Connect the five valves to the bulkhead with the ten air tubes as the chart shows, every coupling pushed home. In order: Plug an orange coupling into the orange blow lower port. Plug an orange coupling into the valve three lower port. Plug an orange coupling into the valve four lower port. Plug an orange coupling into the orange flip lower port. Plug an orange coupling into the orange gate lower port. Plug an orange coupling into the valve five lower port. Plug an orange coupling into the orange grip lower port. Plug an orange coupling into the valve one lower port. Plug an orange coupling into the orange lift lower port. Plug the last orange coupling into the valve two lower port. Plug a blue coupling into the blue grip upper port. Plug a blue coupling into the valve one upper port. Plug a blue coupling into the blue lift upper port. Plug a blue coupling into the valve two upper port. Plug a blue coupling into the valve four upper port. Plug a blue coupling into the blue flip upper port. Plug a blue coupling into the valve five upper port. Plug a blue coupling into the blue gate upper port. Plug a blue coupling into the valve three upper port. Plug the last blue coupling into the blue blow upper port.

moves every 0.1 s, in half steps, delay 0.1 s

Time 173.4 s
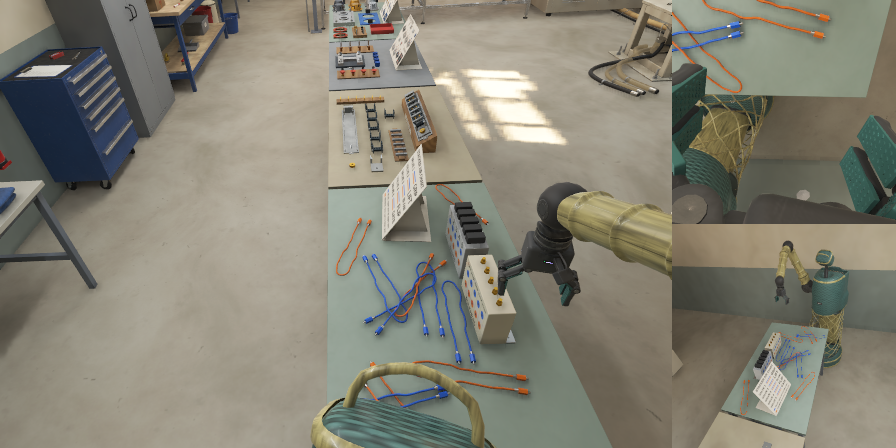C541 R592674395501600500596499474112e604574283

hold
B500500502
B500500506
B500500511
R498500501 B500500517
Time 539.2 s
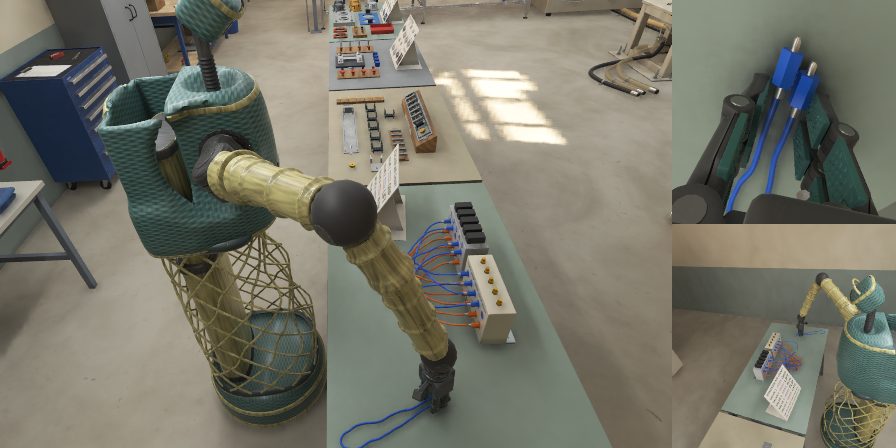C541 R553775391507600503545499411040e494609390

R500426502
R500412504
R504404500
R510404497
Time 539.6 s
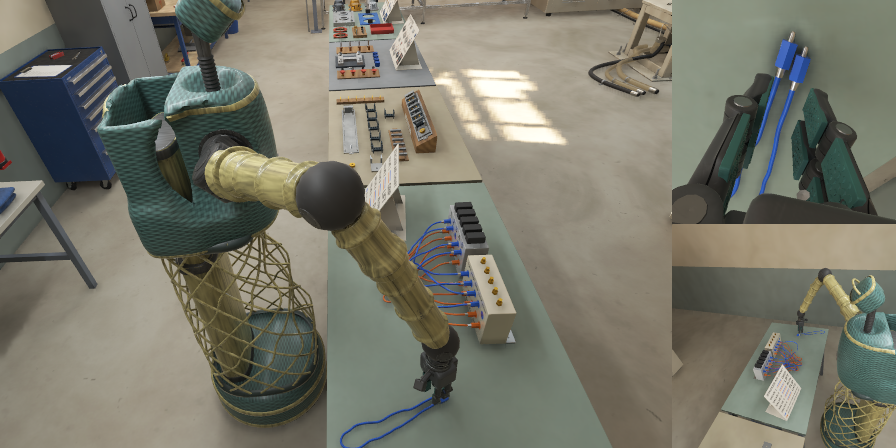C541 R552759391507600502545499411028e486596390

R514418493
R516436491
R514460491
R512478493
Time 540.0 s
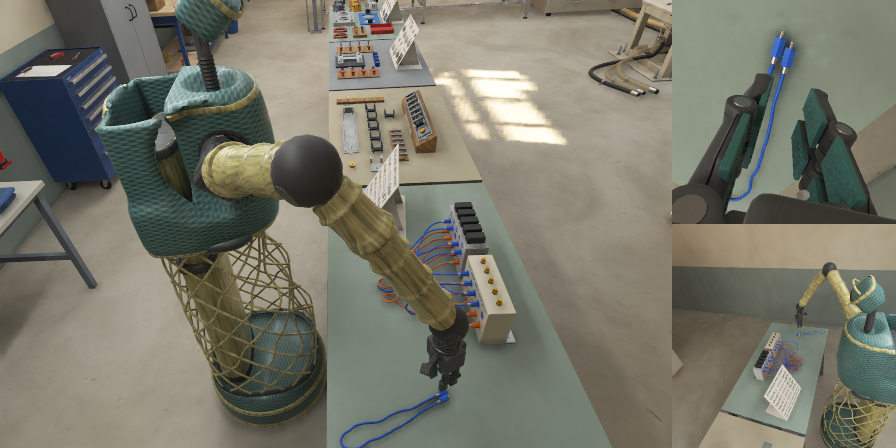C541 R555742389507600502545499411028e480588390

R508490496
hold
hold
R498512506502502494488
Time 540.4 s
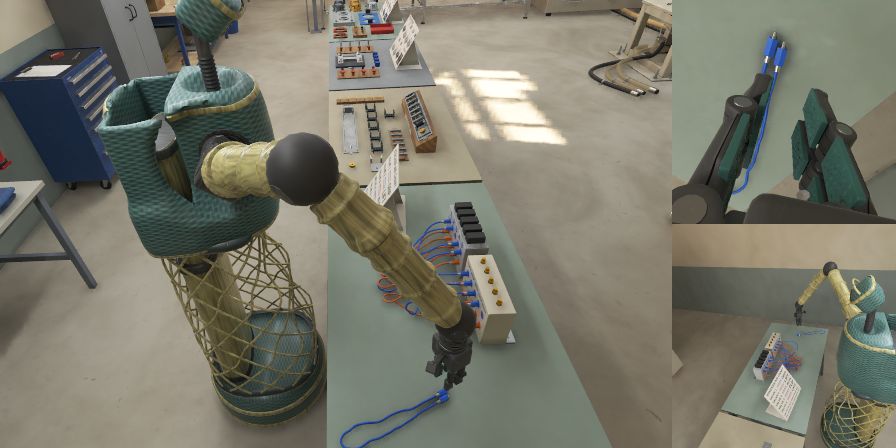C541 R557741388507600502545499411028e480588390

R496530510507502486500
R491554516513504473500
R489572521518506463500
R487584523518506461500
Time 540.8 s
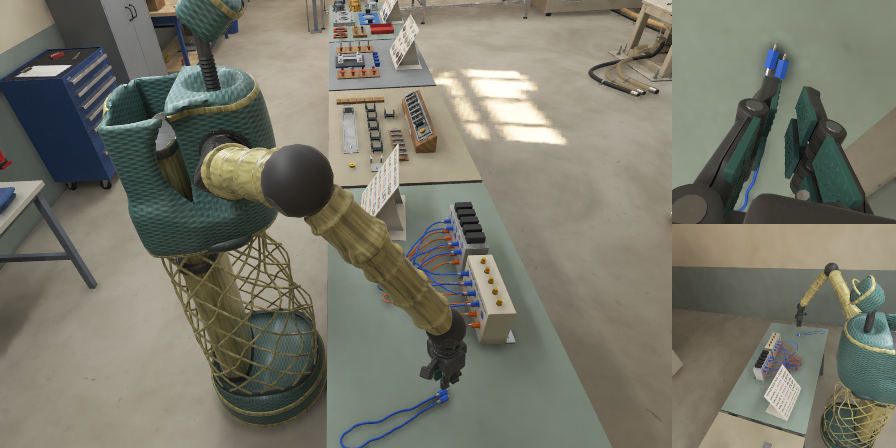C541 R556749390521597509543499410016e474597381

R489586523516506463500
R493576518511504475500
R496564510505502486500
R498548506
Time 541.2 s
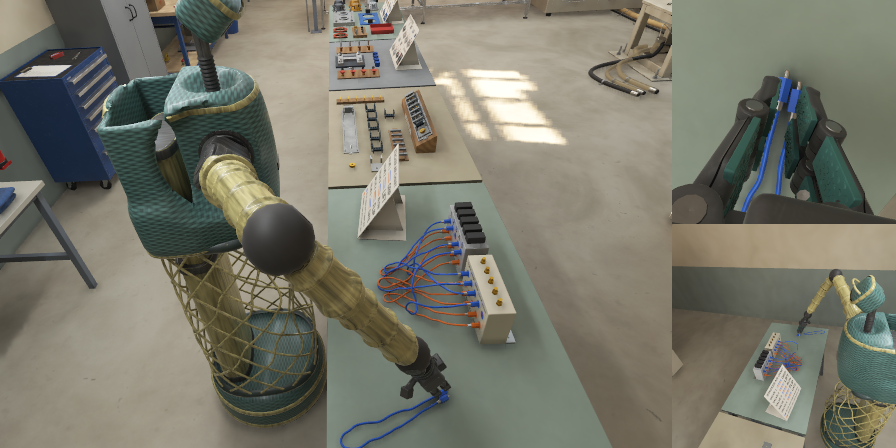C541 R554767394541589518540500408016e469614372

R498532506500500496500
R498516506
R496508506
hold
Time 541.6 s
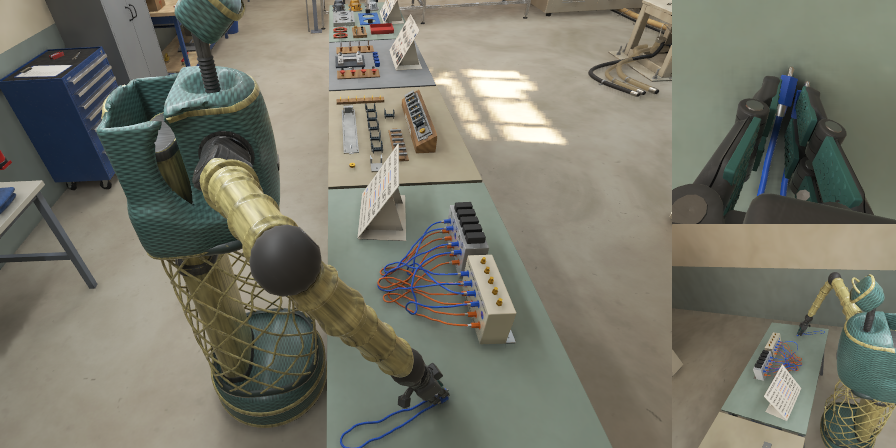C541 R554773394544588518540499408016e472617372

hold
hold
hold
hold
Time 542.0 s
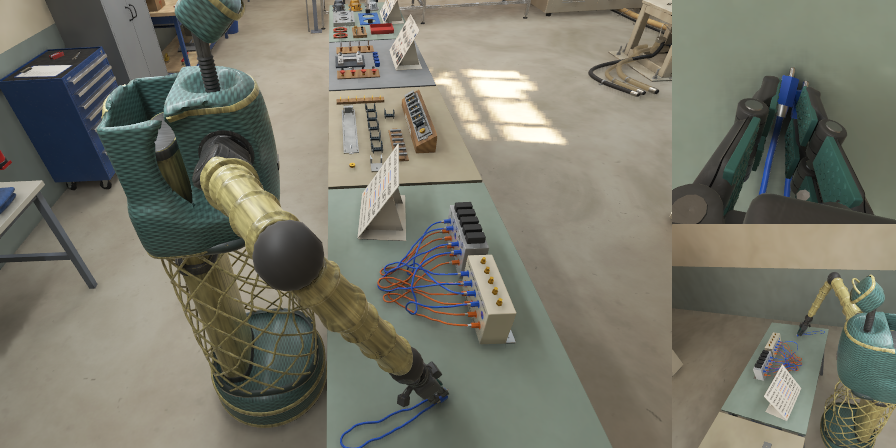C541 R554773395544588517540498408017e472617372

hold
hold
R502508498502500500530
R502510498
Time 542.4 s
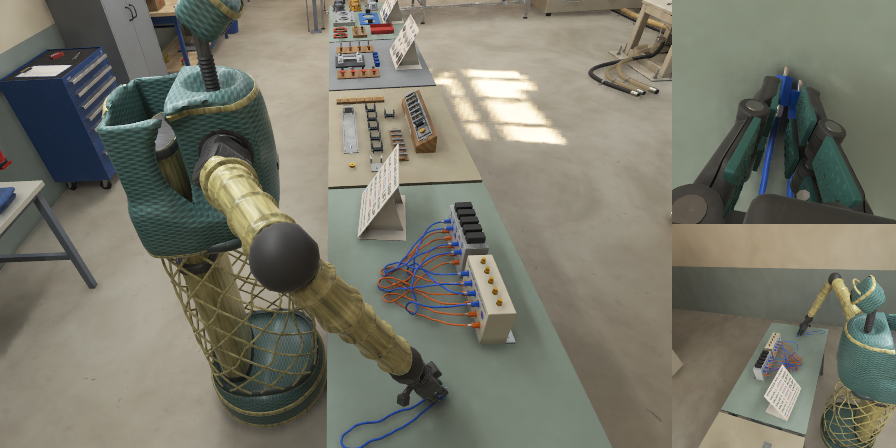C541 R554773395544588518540499408016e470619371

hold
hold
hold
hold
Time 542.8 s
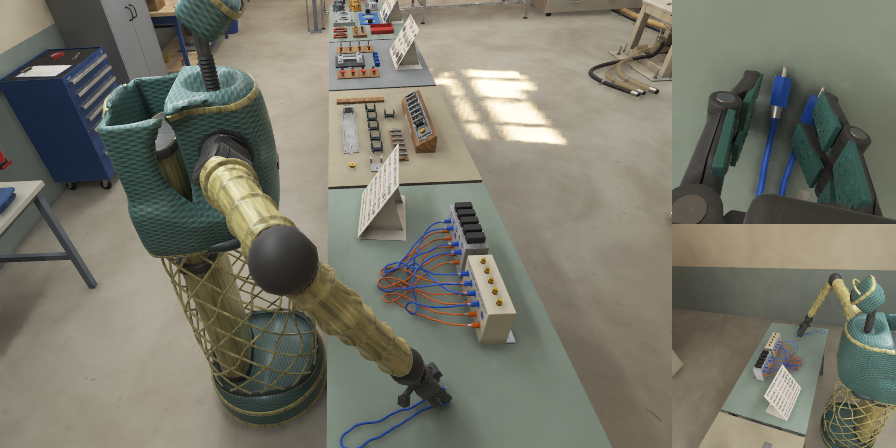C541 R554774394544588518540499408044e470619371

R498504502
hold
hold
hold
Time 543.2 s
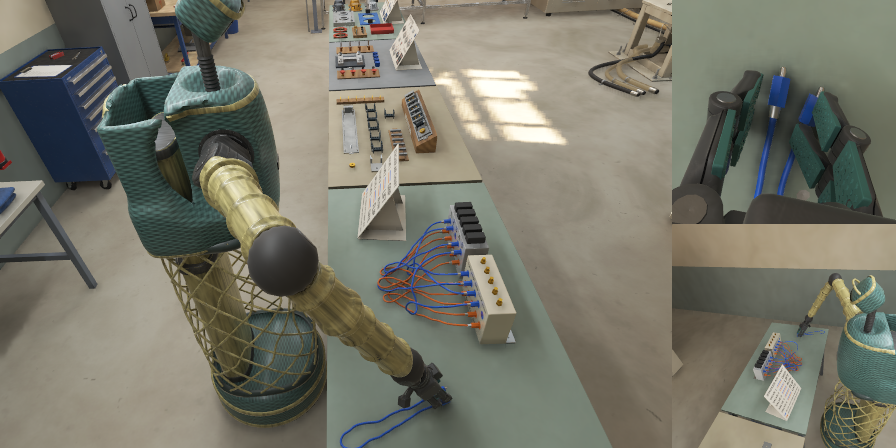C541 R554774394544588518540498408044e470620370

R498506500495500512494
R498508500491500524500
R502510500486500537500e597462571
R498512502482500547500e608472584
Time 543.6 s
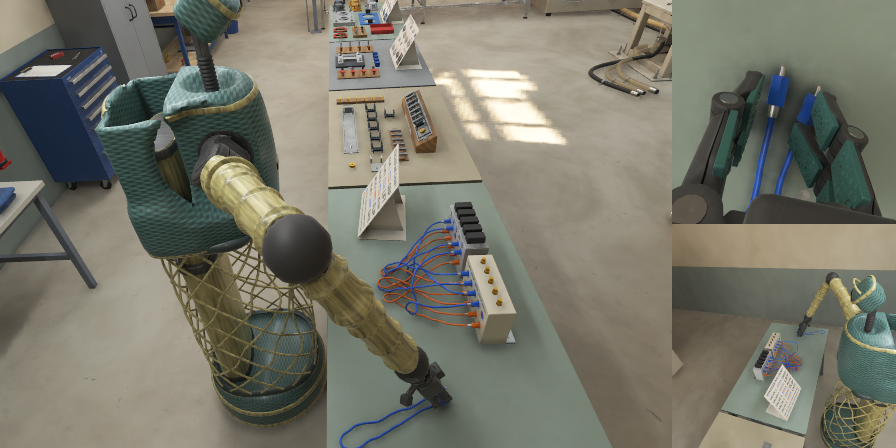C541 R555774394534593513540498408040e484612381

R494512500482502543500
R492514500488502531500
R490516496495500518500
hold
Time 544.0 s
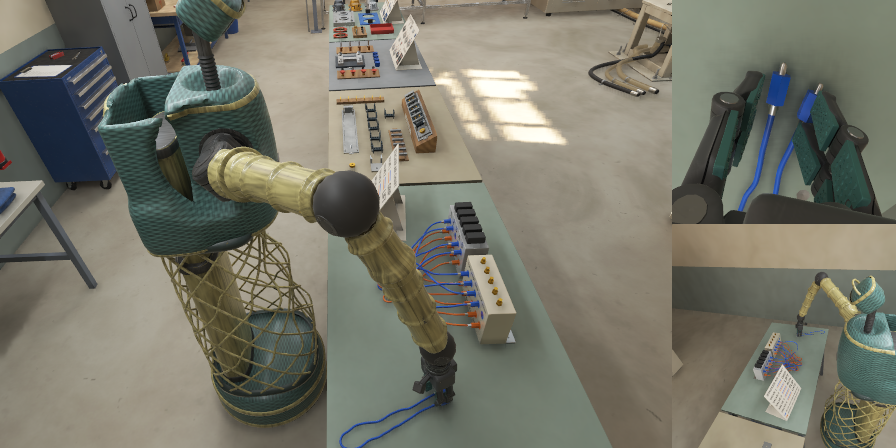C541 R556774395510600502540498408042e499609394

hold
hold
R490506502502502506470
R490498502
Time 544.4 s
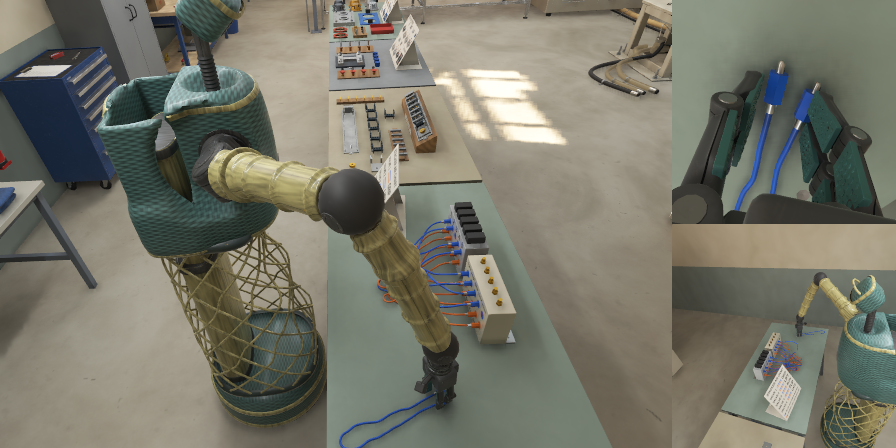C541 R556774394509600501541497409042e499608394

hold
hold
R500510500
R500520500
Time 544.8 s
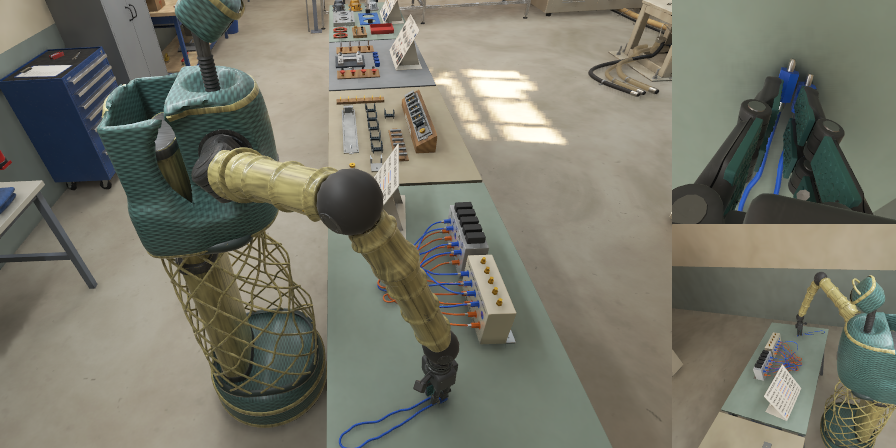C541 R555774394507600502540498408014e498608394

R500522500
R500524500
R498526500
R498528500
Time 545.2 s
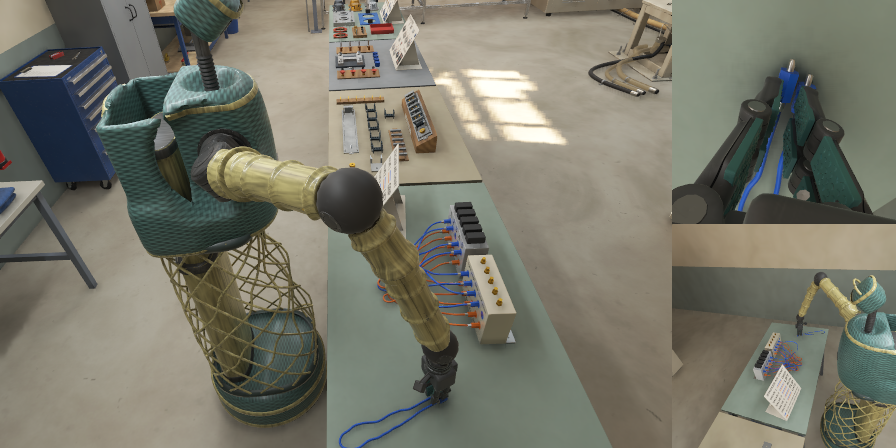C541 R555774394508600501540498408014e499608394

hold
hold
hold
R500512500502500504509
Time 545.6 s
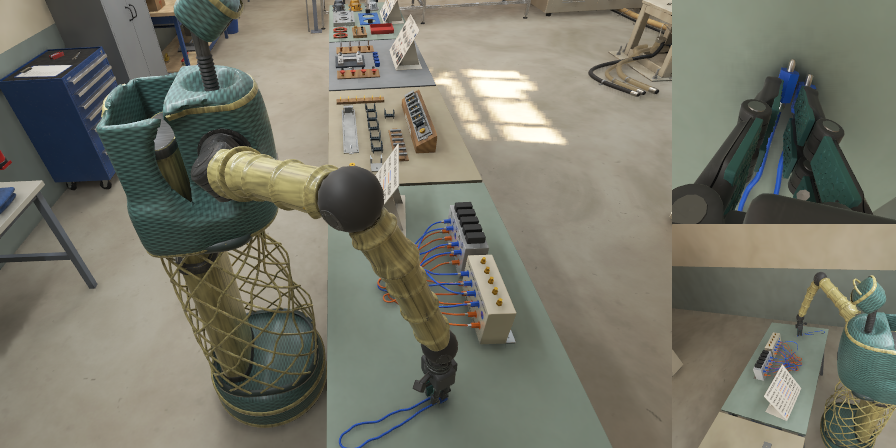C541 R554774394508600501540497408014e499608395

R500500500
R500498500
R500500500
R500512502502500500500
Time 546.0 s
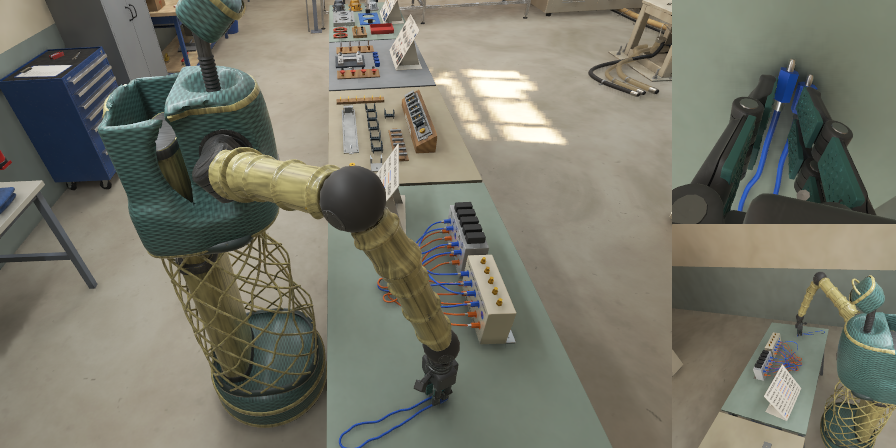C541 R555773394507600501540498408022e499608394

R500522502
R500522500
hold
R498522502
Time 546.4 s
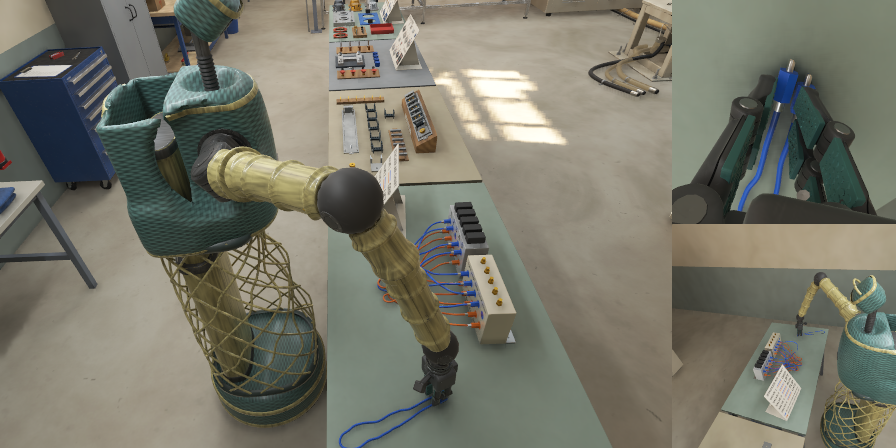C541 R555774394508600501539497408022e499608395

hold
R496520504502498502475
hold
hold
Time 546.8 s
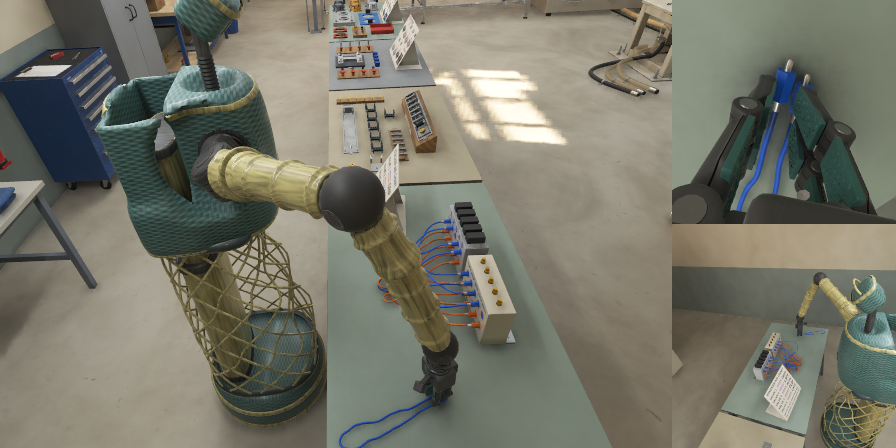C541 R555774394509600500540497408018e500608395

hold
hold
R502520498
hold
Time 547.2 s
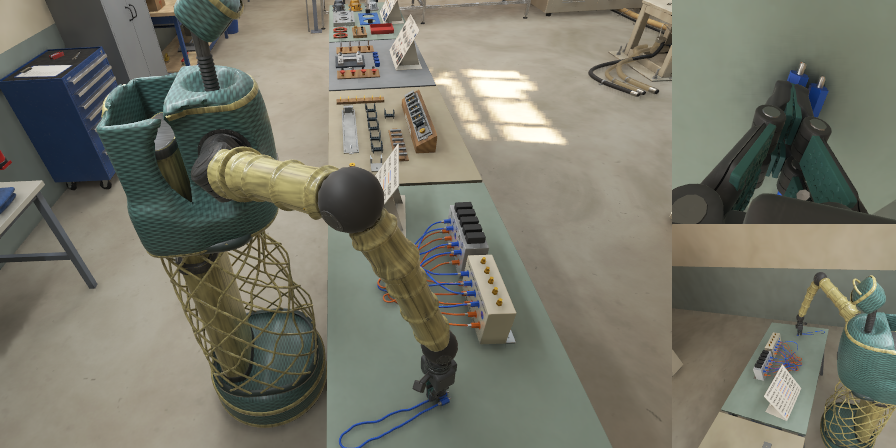C541 R554774394508600501540498408000e499608394

hold
R500510500502500502522
R500498500
R504472502
